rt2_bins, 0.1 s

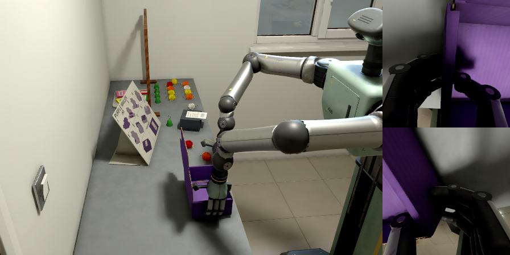R 530 -202 33, 18 22 -96, -36 -89 -27, 6, tips 0 -23 149, 23 -10 130, 0 0 140, -23 -6 136. L 592 45 41, 12 -1 -99, 1 -100 1, 4, tips 0 10 141, 23 -13 145, 0 -12 145, -23 -12 146. Base. Camera 804 1051 981, -11 -86 -49, -99 12 1

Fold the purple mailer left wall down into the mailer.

0 128 127 125 128 128 128 255 128 128 128 128 128 128 128 128 128 128 128 128 129 127 125 128 128 128 255 128 128 128 128 128 128 128 128 128 128 128 128 128 128 128
